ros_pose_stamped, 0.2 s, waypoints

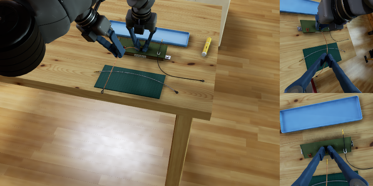R 647 -435 837, 30 -3 -95, -10 -100 0, 9. L 486 -375 911, 29 -52 -81, -49 -80 34, 0. Camera -504 -520 1582, 76 5 -64, 11 -99 5
right_pose: {position: {x: 0.6468, y: -0.4345, z: 0.8371}, orientation: {x: 0.987, y: -0.048, z: 0.153, w: 0.007}}
right_gripper: {position: 0.0091}
left_pose: {position: {x: 0.4862, y: -0.3751, z: 0.9108}, orientation: {x: 0.926, y: -0.215, z: 0.209, w: 0.230}}
left_gripper: {position: 0.0000}

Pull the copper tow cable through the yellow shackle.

right_pose: {position: {x: 0.6496, y: -0.4348, z: 0.8399}, orientation: {x: 0.987, y: -0.048, z: 0.155, w: 0.007}}
right_gripper: {position: 0.0088}
left_pose: {position: {x: 0.4896, y: -0.3764, z: 0.9108}, orientation: {x: 0.926, y: -0.215, z: 0.209, w: 0.230}}
